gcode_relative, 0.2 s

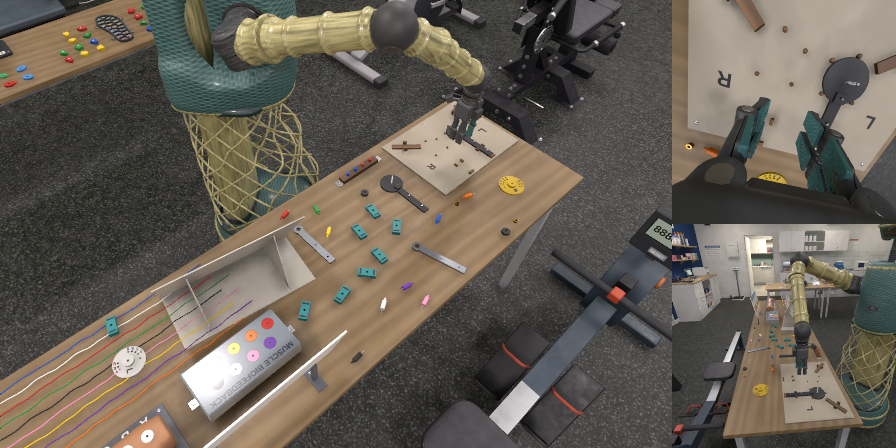R 809 -127 111, 0 0 -100, 65 76 0, 47. Base. Camera 532 -1453 1232, -8 61 -79, 99 14 0

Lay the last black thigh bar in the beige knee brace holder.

G91 G1 X-33.5 Y-42.6 Z0.0
